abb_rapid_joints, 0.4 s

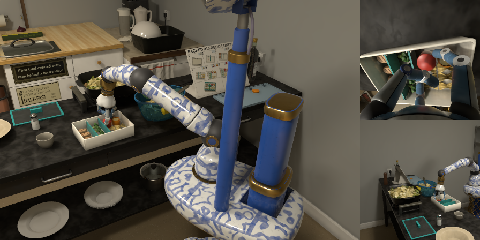R joints -15 58 -41 65 45 60 125, 704 -44 884, 22 4 -98, -87 -44 -21, 53, tips 0 29 102, 33 19 146, -32 18 146. Torso joints 496. Base. Camera -388 914 1690, 48 -72 -50, -83 -56 2
MoveAbsJ [-15.2,57.6,-41.4,64.6,44.9,59.8,125.5], vmax, fine, tool0;
g_MoveTo 52.8;
Set_thumb [0.0,28.6,101.9];
Set_index [33.0,19.1,146.2];
Set_middle [-31.5,18.3,146.5];
Set_torso [495.5];
Set_base [0.0,0.0,0.0];

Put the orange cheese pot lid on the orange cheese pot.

MoveAbsJ [-17.6,55.4,-43.9,63.6,40.4,67.9,130.0], vmax, fine, tool0;
g_MoveTo 52.5;
Set_index [32.7,18.9,146.2];
Set_middle [-31.2,18.2,146.5];
Set_base [0.0,0.1,0.0];
